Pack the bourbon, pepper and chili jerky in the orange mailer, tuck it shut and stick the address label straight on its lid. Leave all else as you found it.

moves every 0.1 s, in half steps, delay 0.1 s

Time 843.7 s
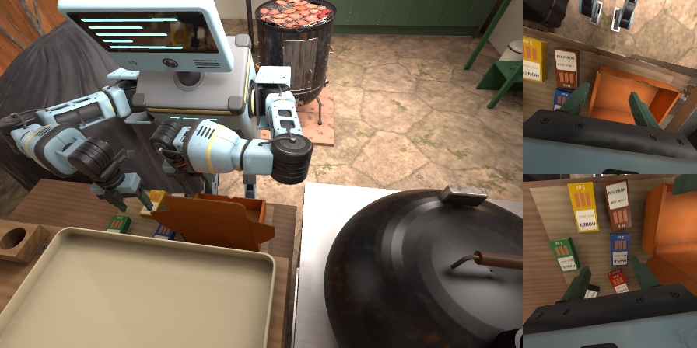C552 R406663346507600496600493501071e334616385 L443665370509600502599491490071e514615352

R501564406491492501500 L409562501500492516500
R508558406490492503500 L425564499500492512500
R511560407490492506500 L445568498499494505500e455532504
R514554412490492506500 L464554499498496501500
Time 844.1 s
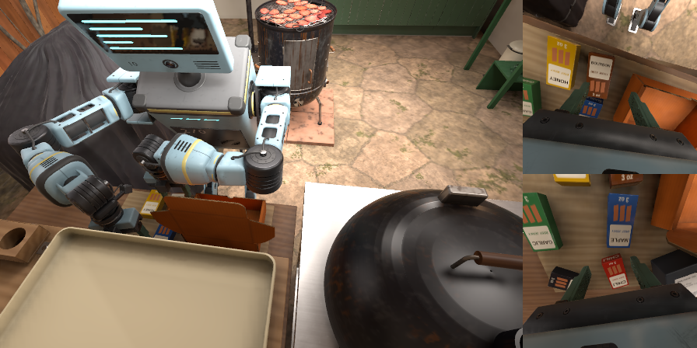C552 R405677325507599490600494508071e341624379 L424678370500600501600500494071e499624351

R516548422490492506500 L480536498
R512540443491496505500 L493520500
R509522462494498501500
R505510481496498500500
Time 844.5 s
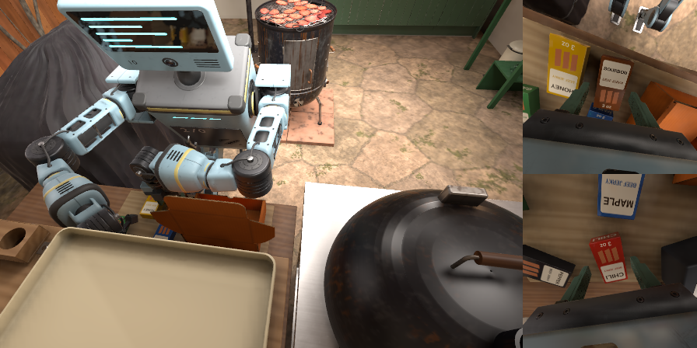C552 R408688308502599484599500513071e353630373 L419687369500600500600500496071e494628352

hold
hold
hold
hold
